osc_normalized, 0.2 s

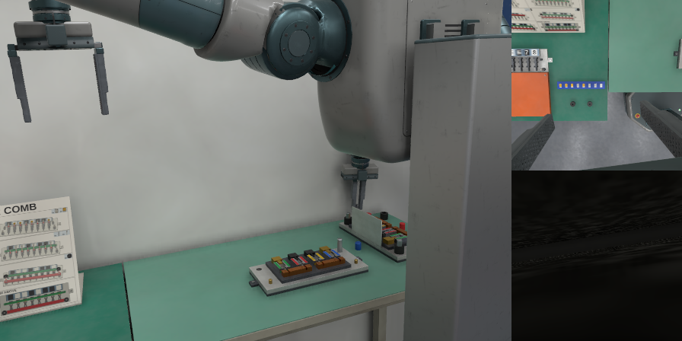R 673 -456 57, 10 -2 -99, -43 -90 -3, 15. L 401 528 535, 0 0 -100, 0 -100 0, 128. Base. Camera -500 593 608, 86 -45 -25, -48 -88 -5

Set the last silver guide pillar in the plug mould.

[-0.047, 0.145, 0.208, 0.000, 0.000, 0.000, 1.00, 0.002, 0.000, 0.000, 0.000, 0.000, 0.000, -1.00, 0.000, 0.000, 0.000]
